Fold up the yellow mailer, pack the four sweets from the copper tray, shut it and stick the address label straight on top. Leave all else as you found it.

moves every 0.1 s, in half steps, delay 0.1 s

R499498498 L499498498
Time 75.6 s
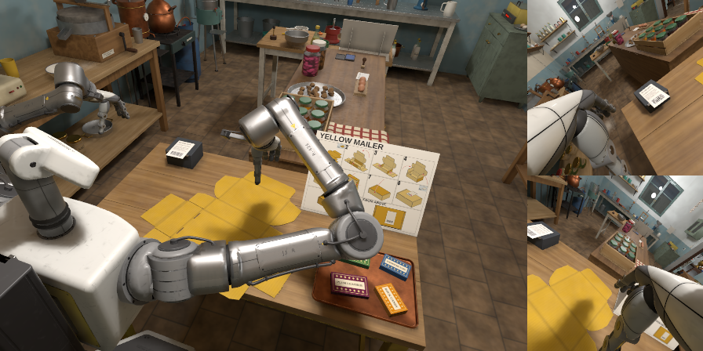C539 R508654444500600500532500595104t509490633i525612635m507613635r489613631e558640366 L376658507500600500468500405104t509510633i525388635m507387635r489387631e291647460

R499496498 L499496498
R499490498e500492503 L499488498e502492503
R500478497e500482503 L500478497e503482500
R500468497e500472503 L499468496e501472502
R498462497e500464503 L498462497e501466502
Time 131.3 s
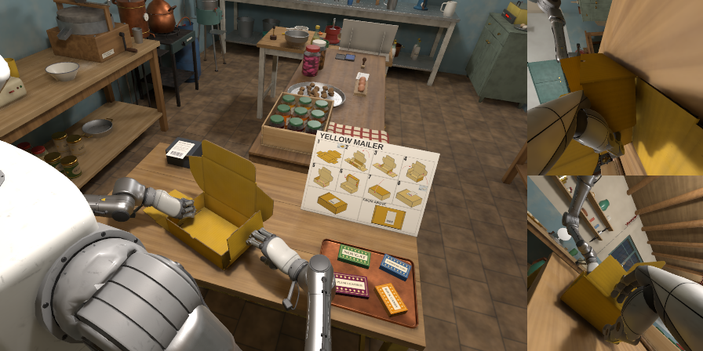C539 R505703407455567559445427541046t514520634i524583636m506580635r489583632e527670285 L448713459554551567423498563000t518457622i520443623m507452567r489454560e326661409

R455496551483484506500t501508500i500490500m500493500r500490500 Lt503475486
R459504538482486499500t501509500i500495500m500495500r500494500 Lt503475486
R464508527480490489500t500502500i501498501m500496500r500495500 Lt503474486
R475510518479494481500t500502500i501499501 Lt504474486
R488504508482498481500i500499500m500501501r500496500 Lt503474486
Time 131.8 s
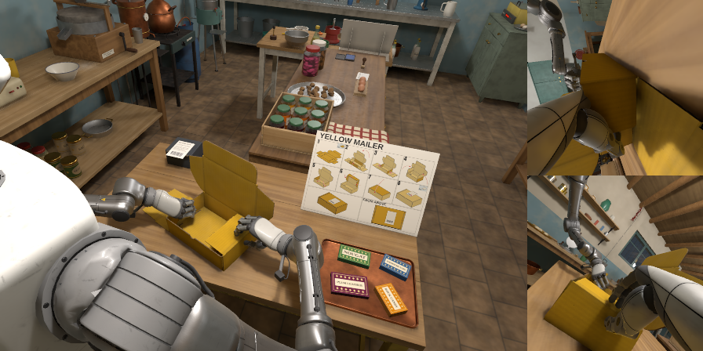C539 R495703418448575540440434545024t515530634i525571636m506570635r489570632e532667303 L448713459554551567423498563000t518457622i520443623m507452567r489454560e326661409

R497498500487502482500t500506499i499498499m500499500r500497500 Lt503474486
R499496499491502483500t500506499 Lt503474486
R500494497492500485500 Lt504474486
R499494499492500485500t500503499 Lt504474486
R499494499489502485500t500503499e523476510 Lt504474486
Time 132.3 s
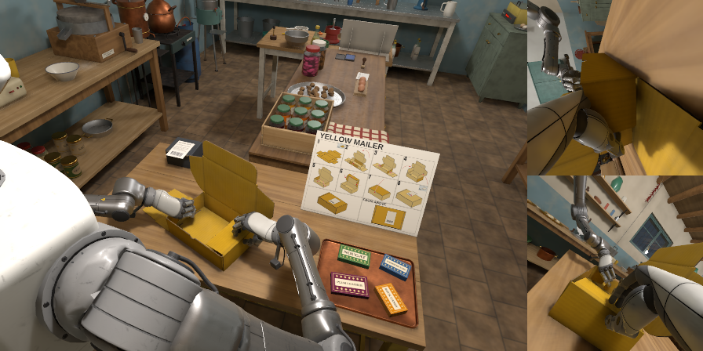C539 R495703418461587532431450552021t516533634i524569635m506571635r489567632e539661305 L448713459554551567422498563000t518457622i520443623m507452567r489454560e326661409

R497494500489502485500t500503499 Lt504474486
R497494500492500485500t500502499 Lt504474486
R497494500492500485500t500502499 Lt504474486
R497494500492500485500t500502500 Lt504474486
R494496500491500483500t500503500i500498500m500497499r500498500 Lt504474486
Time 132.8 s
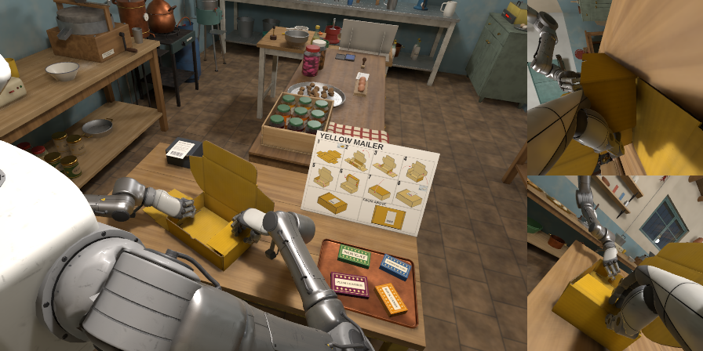C539 R495702418473593525425463556019t516534633i524569635m507571635r489567632e543655308 L448713459554551567422498563000t518457622i520443623m507452567r489454560e326661409

R493498502488502483500 Lt504474486
R489502506481500477500t500505499i500496499m500497499r500498500 Lt504474486
R486506509476500470500t500504499r500498500 Lt504474486
R489512506479500470500t500504499 Lt504474486
R494518503483500471500t500504499 Lt504474486
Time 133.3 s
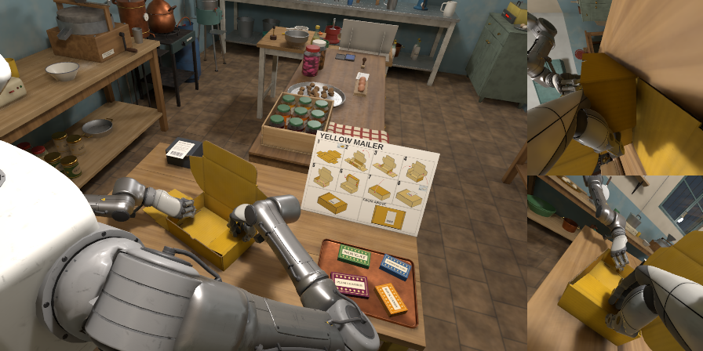C539 R494702418496600508420491560017t516535633i524568635m507567634r489564632e544652317 L448713459554551567423498563000t518457622i520443623m507452567r489454560e326661409

R496530502486500476500t500506498m500499500 Lt504474486
R497540503485500484500t500504499m500500501 Lt504474486
R499552501484500494500t500504499 Lt504474486
R500552500489500500500t500505499m500499500 Lt504474486
R500534497493500502500t500507499i500498500r500498499 Lt504474486
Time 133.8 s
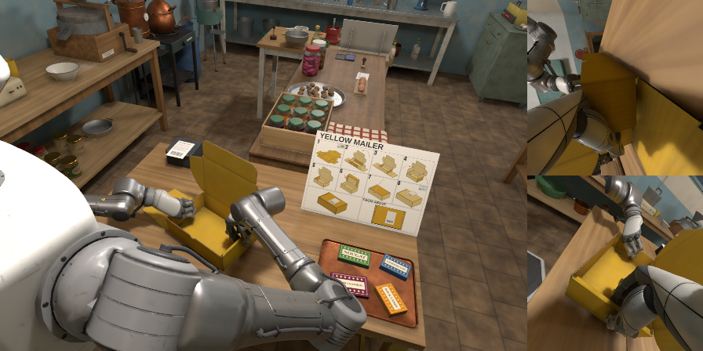C539 R493710419510599495421511560018t516533634i524567634m507567635r489565632e541652327 L448713459554551567423499563000t518457622i520443623m507452567r489454560e326661409

R503518494t501510498 Lt504474486
Rt501512497i500496500r500498499 Lt504474486
Rt501513496i500496499m500497499r500499500 Lt504474486
R505512494500500503500t502514496i499495499 Lt502483492i503515491
R508506491503500506500t502515495i499494498 Lt501496498i501504498
R509502490505500510500t502516495m500496499 Lt500501500i500499500
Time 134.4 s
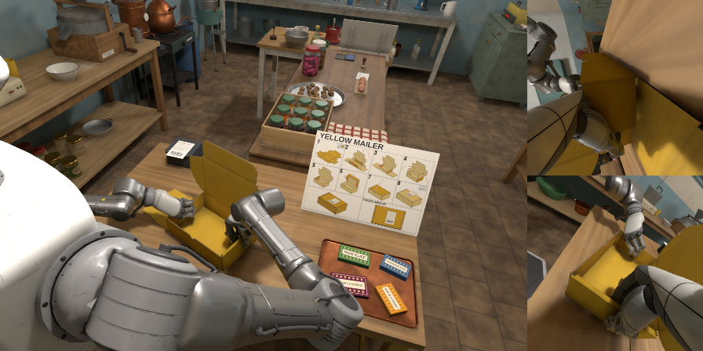C539 R493712419509599494420511559019t516532634i525567635m507568634r489565631e540652328 L448713459554551567422499563000t518457622i520443623m507452567r489454560e326661409

R508502491506500511500t502516496i499492498r500497499
R507500493507502510500t502515496i499490497m499494498r500496499 L496510499t500501500i500499500
R505500494509502511500t502516496i499489497r500495498 L496506499i500499500
R505500494508500512500t502517494i499487496m500492497 L497496500t499503500i499497500
R506500497508500512500t502518494 L497474500t499507500i499492500m500501505r500502504
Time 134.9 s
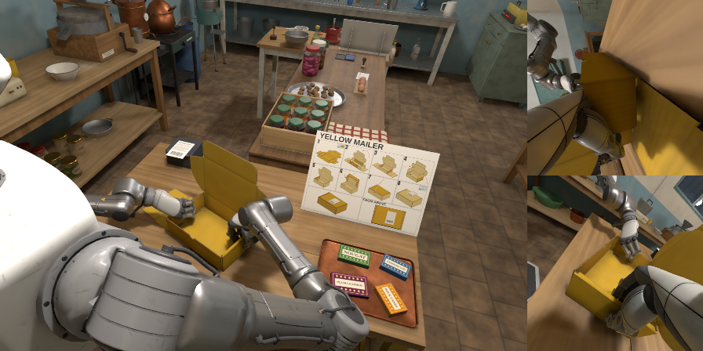C539 R494711418501600500420501560017t516535633i524568635m506569635r489567632e542653322 L448713459554551567423498563000t518459622i520441624m507452567r489454560e325661409

R506500497507500510500t502519494i499486496m500492497 L499446499501502499500t498512500i498489500m500501506r500501506
Rt502520493i498486495m499492497 L503414497492500506500t498512500i498489500m500500507r500501506
R500500497503500503500t502521493m499492497 L512400487483498512500t498510500i498489500m500500507r500501506
Rt502522492i498485495 L531420458482498513500t499509500i499490500m500500506r500501505e524494525
Rt502522492m500492497 L548450430481500515500t499508500i499491500e549524509
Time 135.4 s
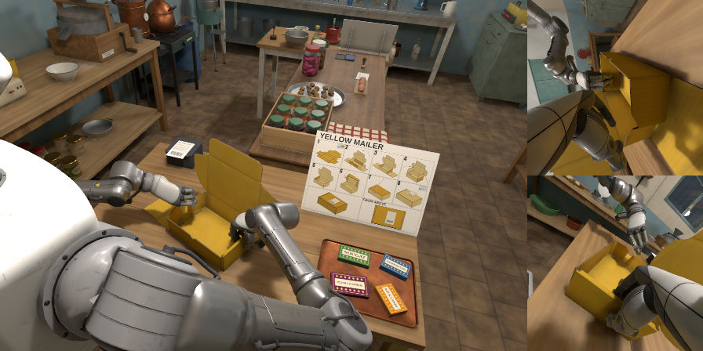C539 R494711418493600505420492560014t516536633i524566635m506566635r489565631e542654319 L449696458551557564422499563018t516474622i517427624m507453576r489456568e323656414

R499500499499500499500t502523491i498485494r500496499 L557480414474498519500t499505500e570534510
R499500499497500497500t502523491i498485494 L559502410467496524500t500502500m500500501e584530515
R499502499498500496500t503525490i498483493m500491496 L560510408466498525500e593526517
R499502499498500496500t503526489r500496499 L559510407464498527500
R497502497496500496500t503527489i498483493m499491496 L559510407464498527500
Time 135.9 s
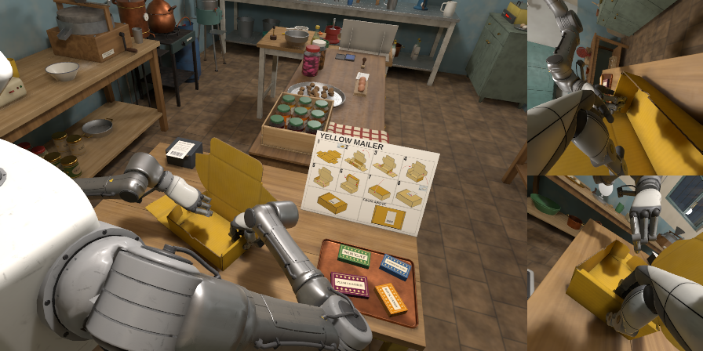C539 R494711418495600504420494560011t517538633i524565634m507565634r489564631e542654320 L463693435536580547421500562029t515481622i516418624m507453580r489456571e342663417

R499502499496500496500t503528488i498483493 L560514411467498524500
R497502500497502494500t503528487i498483493r500496499 L567522418477498517500
R496502499497502494500t503530487i498482493m500491496 L567530431486500509500
R496502499497500497500t503530486i498481492 L552542450493500505500
R497504500497500497500t503531485m500490496 L531552472
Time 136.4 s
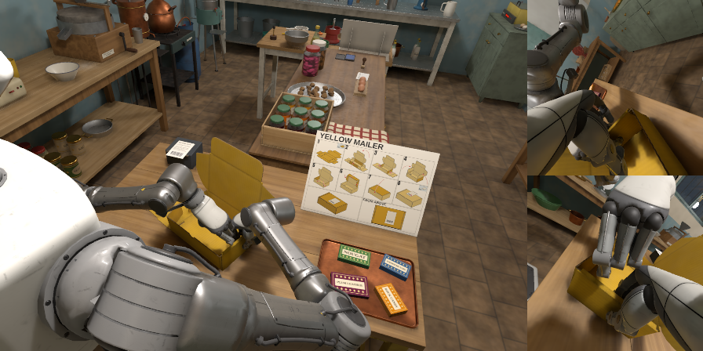C539 R494712418500600501420499560008t517539633i523563634m506563633r489562631e542653322 L480699411519595526420500560029t515481622i516418624m507453580r489456571e368669416

R497504500497500494500t503532485i499481492r500497499 L512546487e509518473
R496504499497500494500t503532485 L500534497
R496506499496500496500t502531485i497482492 L497522500
R497510497496500496500t502530485 L497516500
R497514497t502530485 L497518500
